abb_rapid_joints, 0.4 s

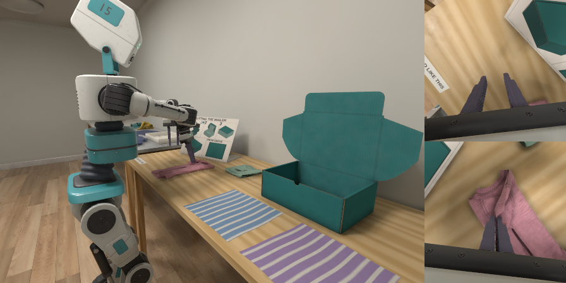R joints 76 -11 -92 62 -116 93 118, 485 68 39, 17 -20 -96, -69 -72 3, 4. L joints 75 55 -77 105 -98 93 119, 453 279 108, 0 1 -100, 95 -32 0, 40. Torso joints 375. Base. Camera -85 -1043 405, 53 83 -20, 84 -54 0
T_ROB_R: MoveAbsJ [75.6,-11.3,-92.2,62.1,-115.7,92.7,118.5], vmax, fine, tool0;
T_ROB_R: g_MoveTo 3.9;
T_ROB_L: MoveAbsJ [75.0,55.4,-76.6,104.5,-98.4,93.3,119.1], vmax, fine, tool0;
T_ROB_L: g_MoveTo 40.1;
Set_torso [374.6];
Set_base [0.0,0.0,0.0];

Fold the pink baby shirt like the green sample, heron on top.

T_ROB_R: MoveAbsJ [75.6,-9.3,-92.1,64.8,-115.6,93.0,119.2], vmax, fine, tool0;
T_ROB_R: g_MoveTo 0.0;
Set_base [0.1,0.0,0.0];
